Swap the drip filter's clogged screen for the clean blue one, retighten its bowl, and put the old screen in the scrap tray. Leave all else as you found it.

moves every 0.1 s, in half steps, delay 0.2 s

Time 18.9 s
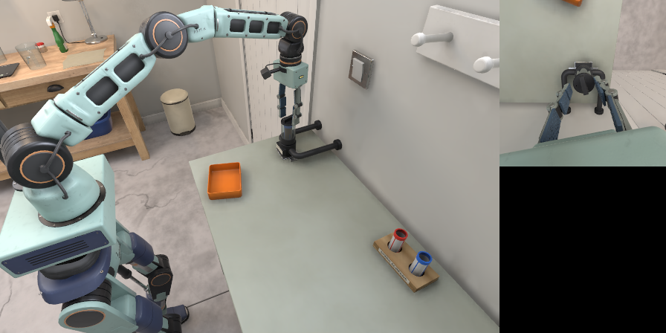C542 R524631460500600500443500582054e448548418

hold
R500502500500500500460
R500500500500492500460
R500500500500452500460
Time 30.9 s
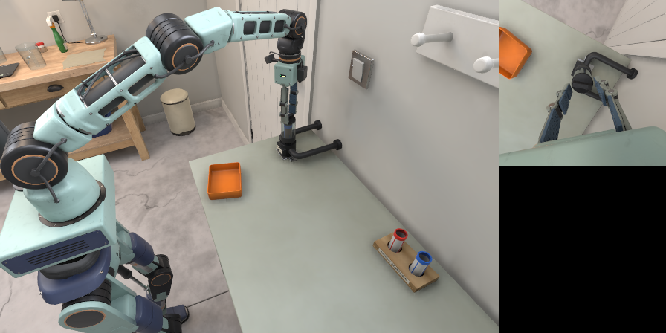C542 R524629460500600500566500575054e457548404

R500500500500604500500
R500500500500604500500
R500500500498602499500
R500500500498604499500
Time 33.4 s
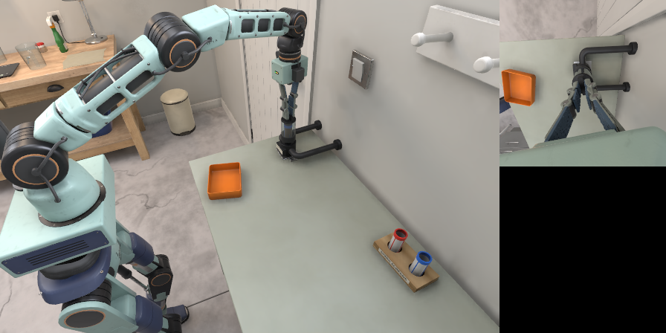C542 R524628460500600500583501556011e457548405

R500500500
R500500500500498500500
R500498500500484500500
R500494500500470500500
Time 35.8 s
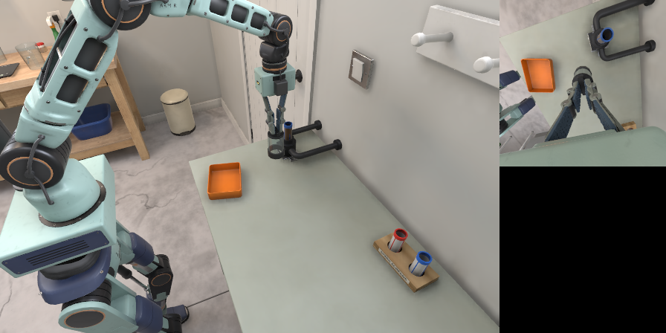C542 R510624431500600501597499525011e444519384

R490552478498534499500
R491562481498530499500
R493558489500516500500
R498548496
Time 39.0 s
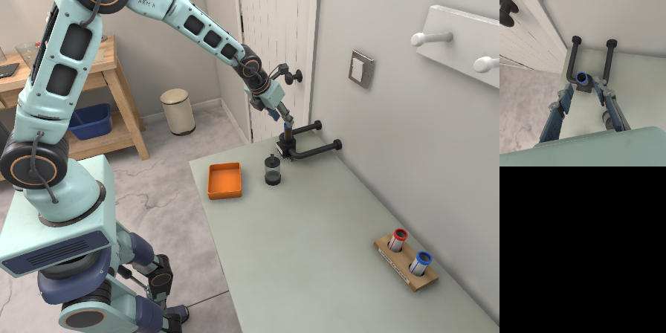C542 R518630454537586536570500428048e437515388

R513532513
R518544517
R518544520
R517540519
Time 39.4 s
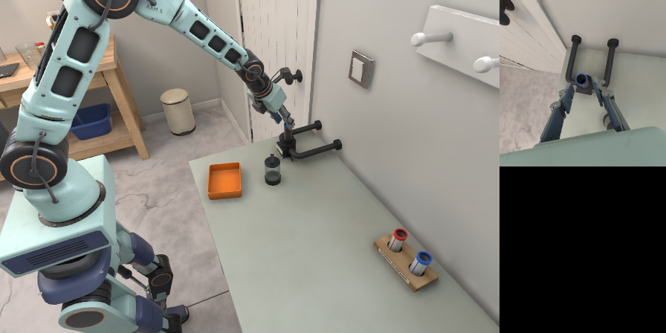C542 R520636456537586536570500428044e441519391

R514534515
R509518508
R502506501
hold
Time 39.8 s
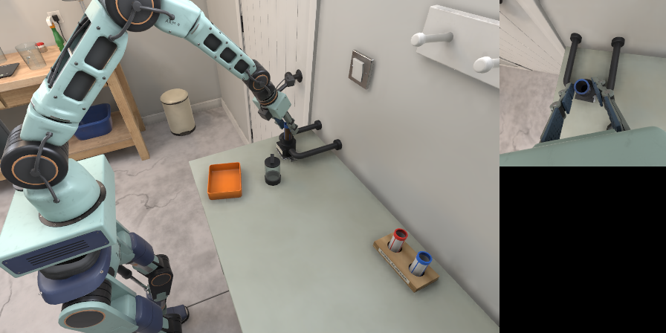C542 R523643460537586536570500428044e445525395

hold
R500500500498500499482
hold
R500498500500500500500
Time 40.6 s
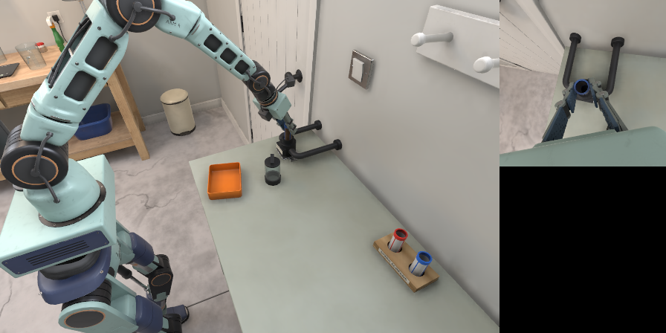C542 R523643460537586536570500428029e445525395

R500440500
R493426496500498500500
R462444478500490500500
R430476457500480500500
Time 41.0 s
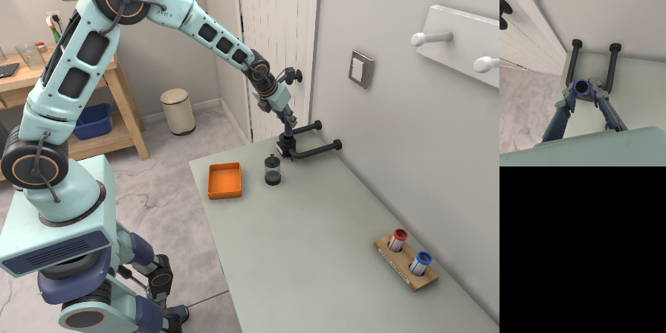C542 R523631459537586536570500429029e440519392

R414498445502474501500
R411508443501474503500
R411512443499474502500
R410512445499472502500
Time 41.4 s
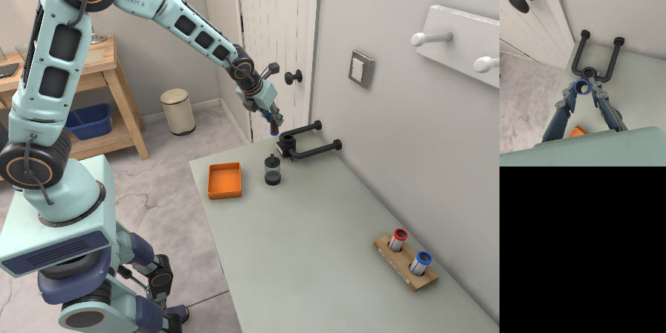C542 R506628449531585542581499441029e435510376

R408514444501472503500
R408514444501472503500
R410514445501474503500
R411516446499474502500
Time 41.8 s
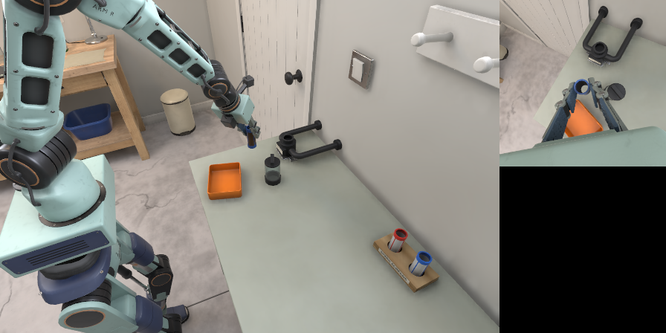C542 R486631436522586547591499458029e431507359

R425534454499478502500
R439554462501482503500
R466556480502488501500
R486546492
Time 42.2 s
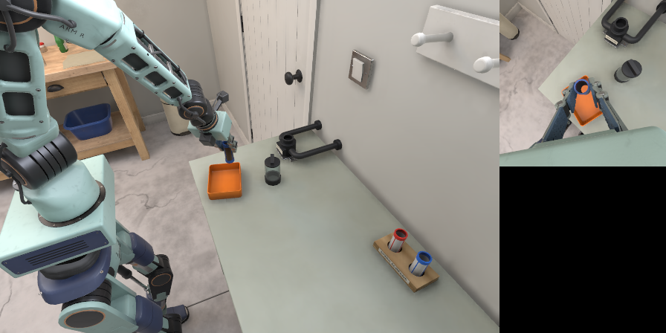C542 R470638426514586550596500473029e431510345

R497526498
R498510499
hold
hold
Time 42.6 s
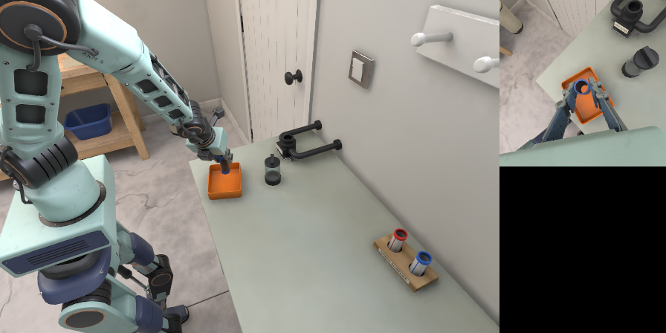C542 R468645425513586550597500476029e437514344

R505512496
R508528491
R507540492
R504544498
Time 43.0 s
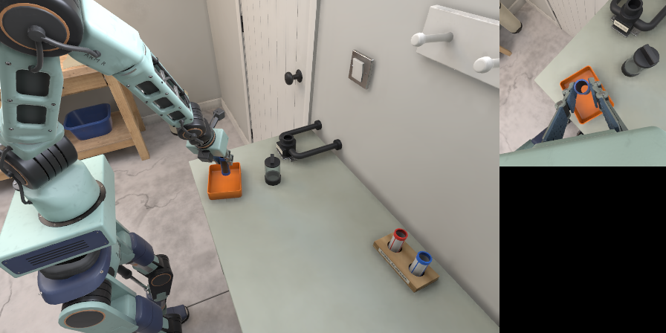C542 R469648424513586550597500475029e439516343

R500536500
R500522500
R500510500
hold
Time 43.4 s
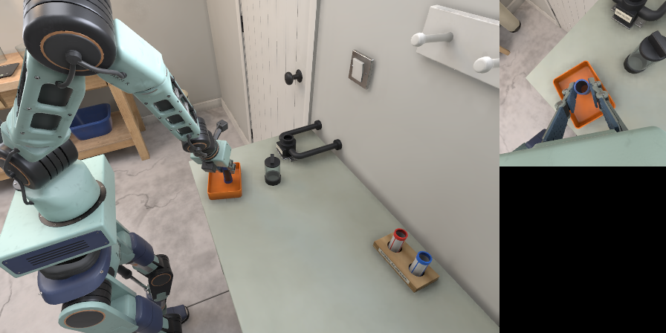C542 R469656424513586550597500475029e446521344

hold
hold
R498500499499500502519
hold
R500500500500500500500
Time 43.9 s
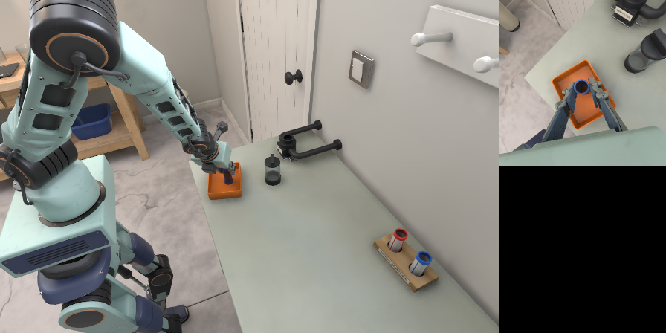C542 R469656424513586550597500475029e446521345

hold
hold
hold
R500488500
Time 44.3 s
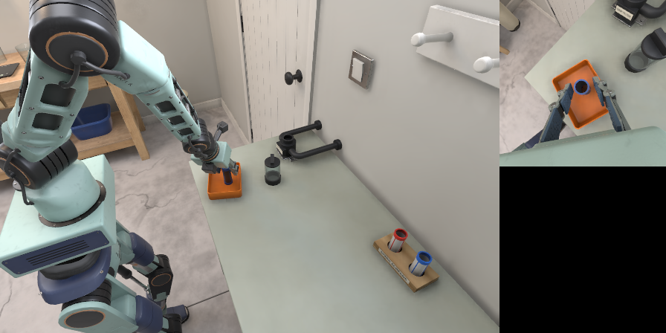C542 R469656423513586550597500475048e446521345

R500468500
R506444494500502500500
R516422484501506498500
R536432466501514498500
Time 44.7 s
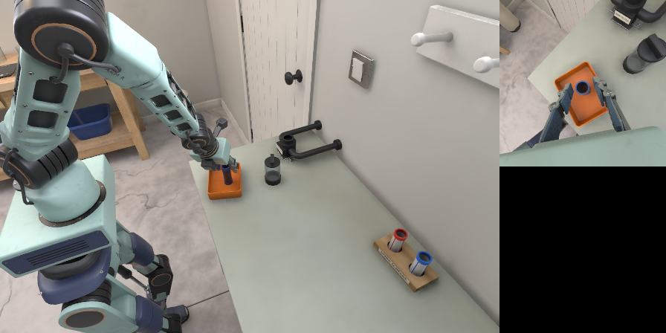C542 R470649423513586550597500475048e440516344

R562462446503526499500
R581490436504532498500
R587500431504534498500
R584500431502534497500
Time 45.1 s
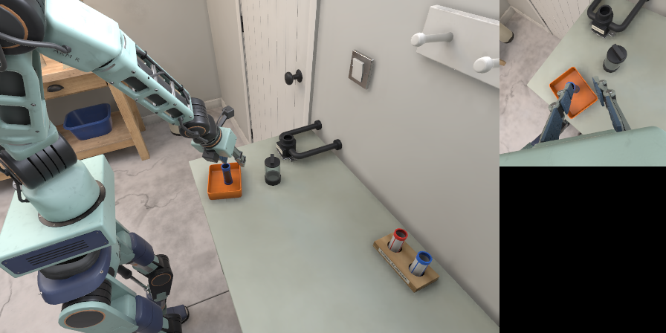C542 R482640412523585548591499459048e431512337

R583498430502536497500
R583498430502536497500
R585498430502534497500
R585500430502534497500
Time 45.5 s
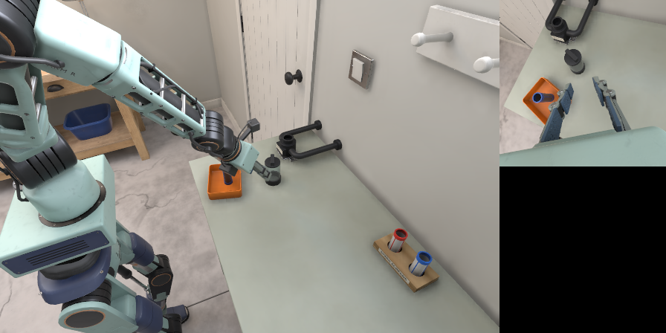C542 R500639397536583542577499436048e431513333

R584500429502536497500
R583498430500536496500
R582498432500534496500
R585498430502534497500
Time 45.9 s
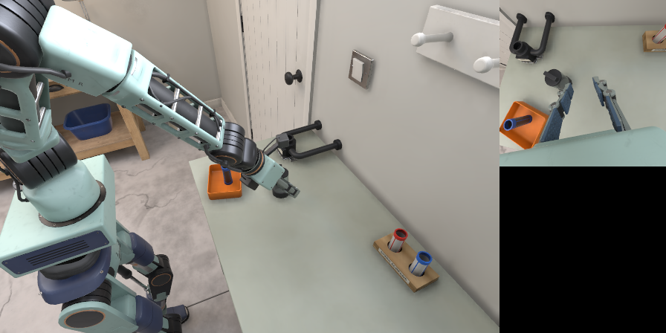C542 R519639382547582533558499419048e434516333

R584498429502534497500
R583500430500534496500
R582500432500532496500
R583502430502530497500
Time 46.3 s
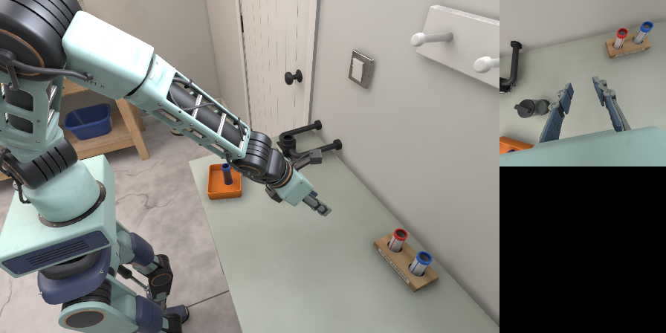C542 R537639366556580521536499407048e440519337

R584504429501524498500
R583508430499516497500
R583512430499508497500e545548499
R580516431e545556491
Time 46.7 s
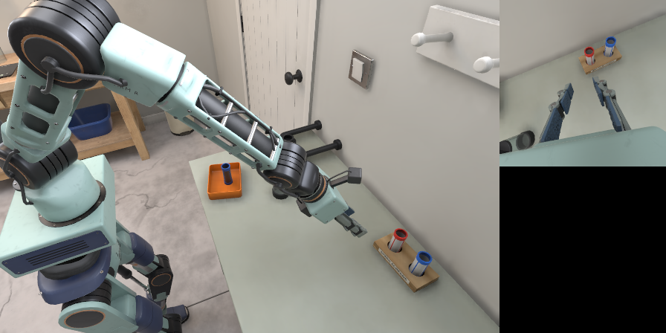C542 R555640351560579512519500402048e448526340

R580516435e543564486
R569516441e537562485
R551510456e526550487
R530504476e514530492
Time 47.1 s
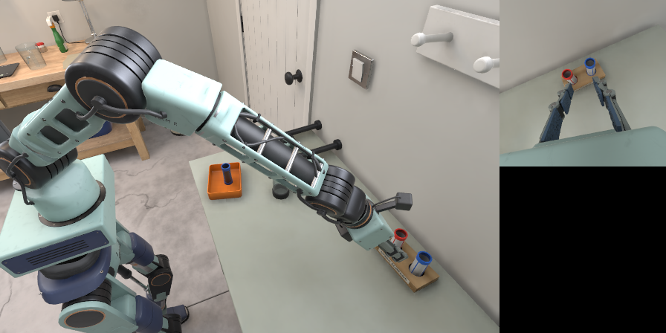C542 R572643337560579511518500402048e458539337

R513502489498502499500e506512497
Re501502498
hold
hold
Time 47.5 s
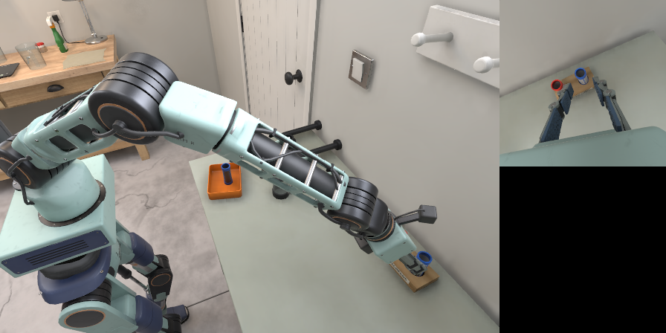C542 R576644333560579511518500402048e460543336

R516510505501500498496
R534522509
R541538510
R537542508
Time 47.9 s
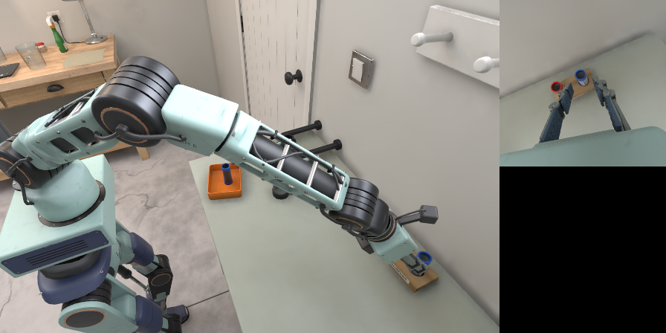C542 R580646334561579511517500402044e462547337

R532540505
R526532506
R514520504
hold
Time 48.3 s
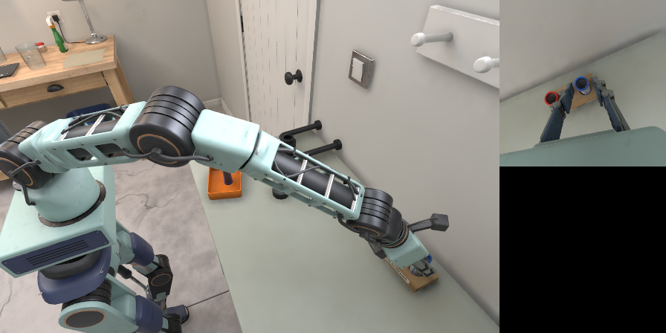C542 R587654336561579511518500402044e467559340

hold
hold
R501500498500500500482
hold
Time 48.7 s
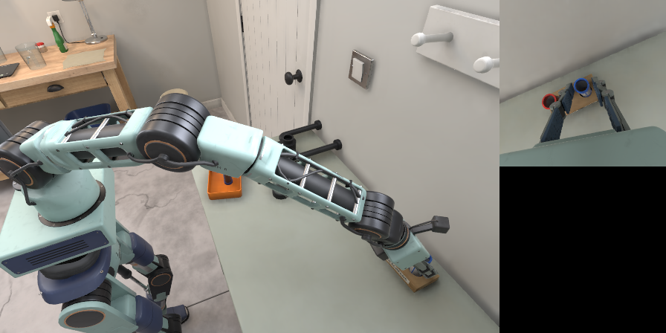C542 R587655336561579511517500402044e468560340

R500500500
hold
R500496500
R500480500
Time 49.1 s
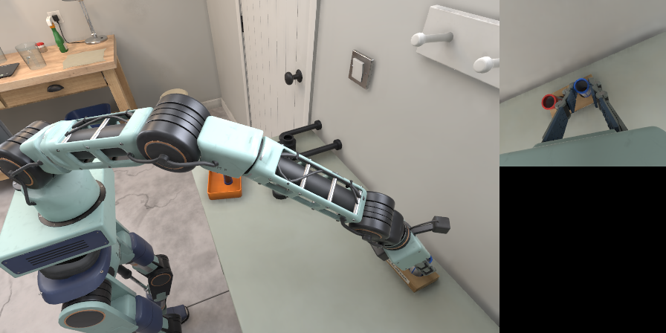C542 R587655336561579511517500402029e468560340

R500458500500500500496
R500430500
R498412503
R493404517500496500500
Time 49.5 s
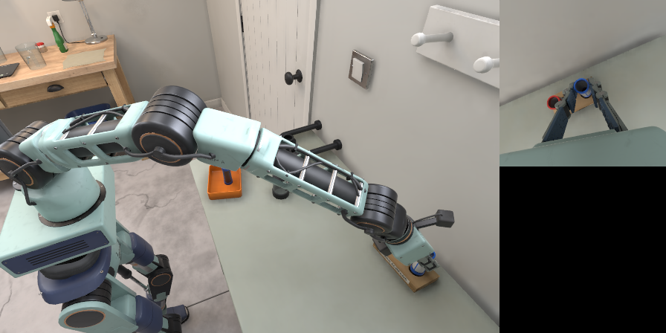C542 R587647336561579511517500402029e466554340

R482416534500492500500
R468452562499488502500
R457484586499484502500
R450502596502482501500
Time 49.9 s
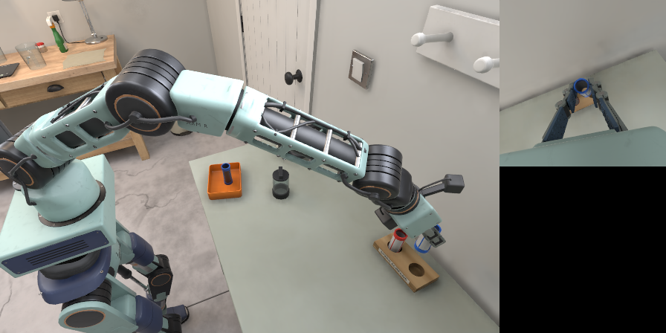C542 R583630343560579514523500403028e461541344

R450502596502480501500
R450502593500480500500
R449504598502480501500
R450502596502480501500
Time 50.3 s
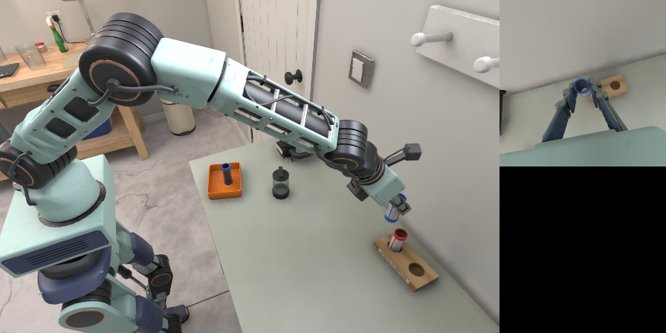C542 R572630364558578522536499407028e456532346

R452500594499480502500
R450502596499480502500
R448502600502480501500
R449502595502482501500
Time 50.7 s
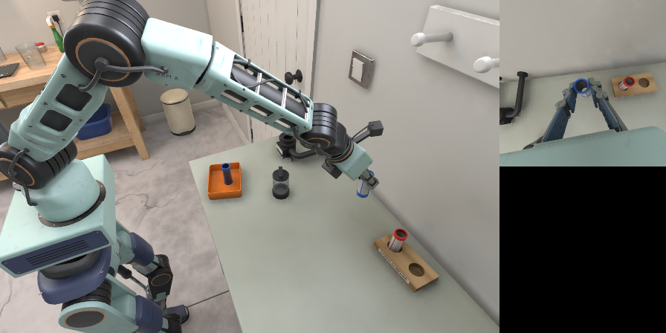C542 R561630386554579530550499413028e452526350

R448502597502480501500
R450502596500480500500
R450502596500480500500
R449502598500480500500
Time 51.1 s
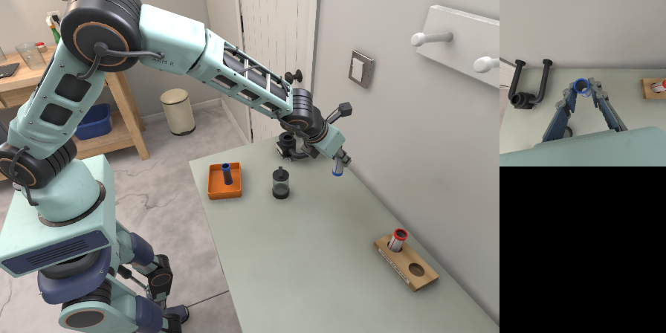C542 R550631407549579538561500421028e451523355

R450502596500480500500
R452502594502482501500
R448502597502480501500
R448502597500480500500e497496545
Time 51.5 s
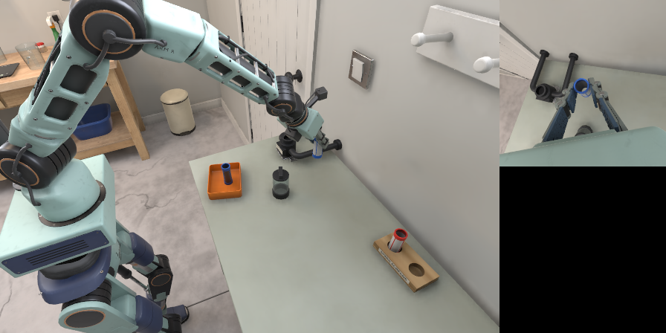C542 R539631428543579545572500431028e450522361

R450502596500480500500
R452504594500482500500
R454506587500484500500
R467516564500488500500
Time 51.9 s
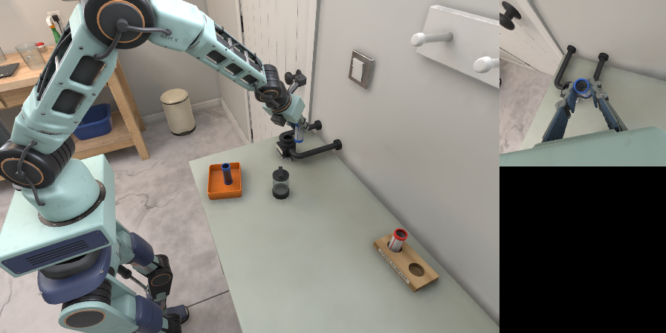C542 R528632449536579550582500442028e450522371

R481524536502492501500
R493518512502496501500
hold
hold
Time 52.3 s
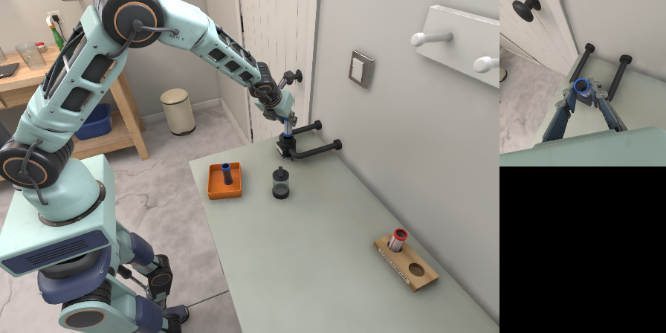C542 R523636459532579553585500448028e452525375

R500500500
R502502501
R502508501
R500514500
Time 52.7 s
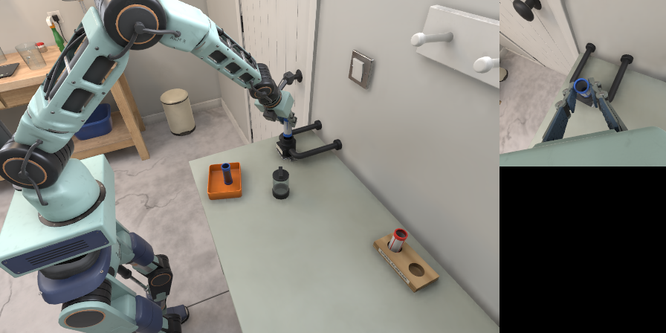C542 R523636459532579553585500448028e452525375

R500514500
R500510500
R500508500
R500512500
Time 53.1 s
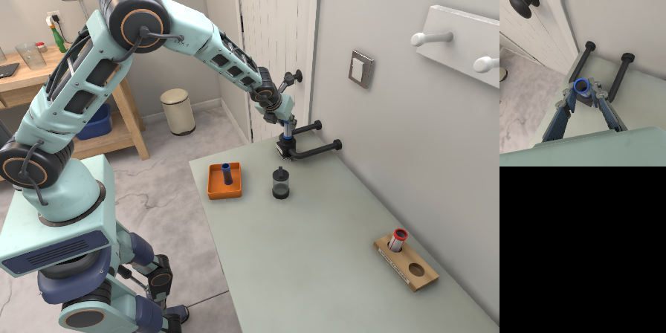C542 R523639459532579553585500448028e453526375

R500520500
R499528497
R498528496
hold
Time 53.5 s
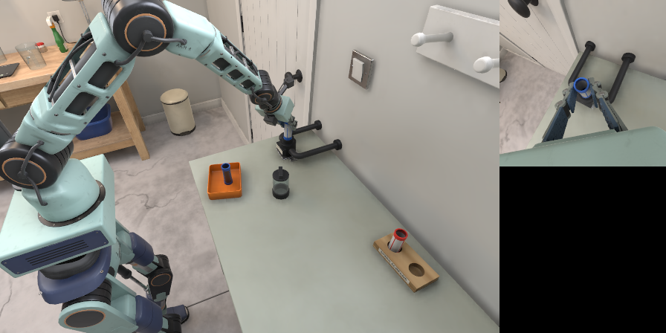C542 R524641460533578554585500447029e455529375

hold
hold
R496506495501500498500
R495502492505500496500
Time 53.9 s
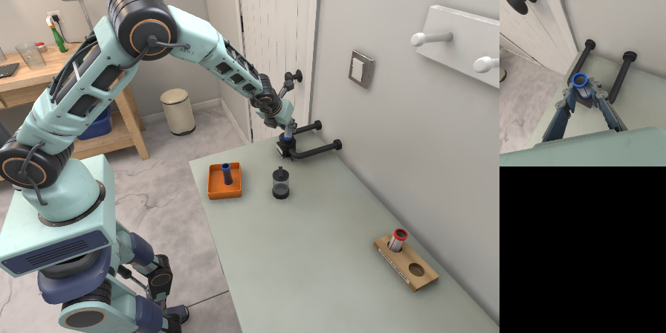C542 R524642460533578553585500448029e455529375

R493496491511500493500
R493490491515500490500
R496486495514500492500
R498488499510498494500
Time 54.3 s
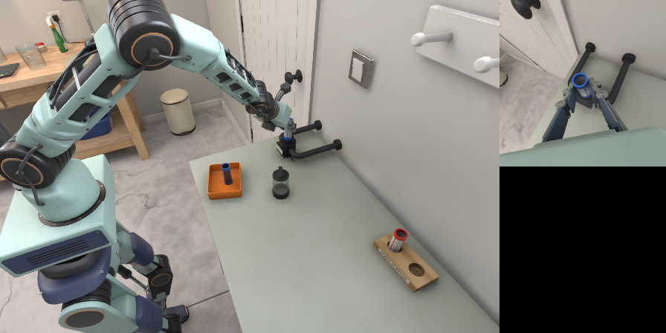C542 R523641458538572559585499447029e458532364

R500494500505498496500
hold
hold
hold
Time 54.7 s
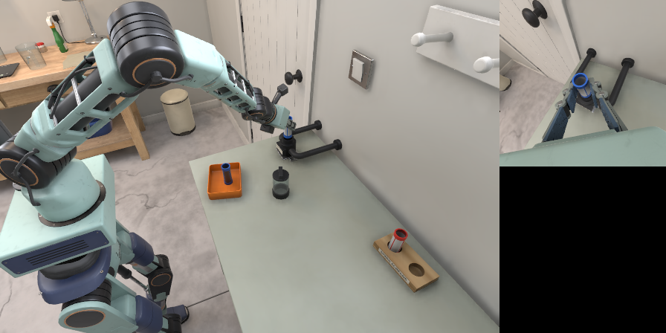C542 R522639458539568562585498448028e459534359

R501504498
R501506498
R501506498
R500506500
R500510500
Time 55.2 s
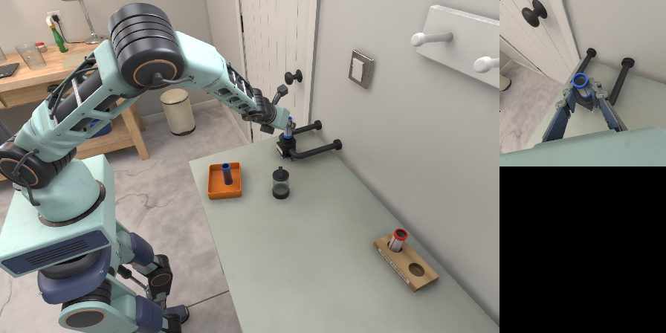C542 R523640458539568562585498448028e460535358

R500514500
R500520500
R500524500
R500516500
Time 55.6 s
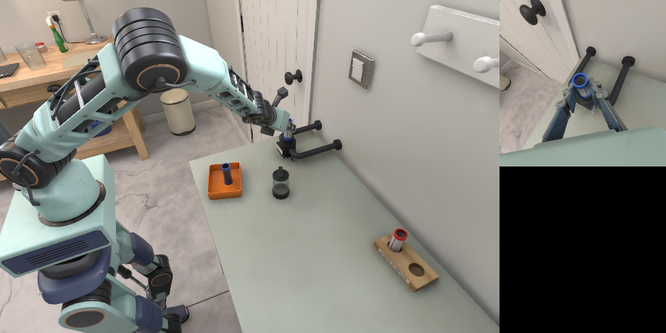C542 R523643458539568562585498448028e461537358

R500506500
hold
hold
R498502499500500500520
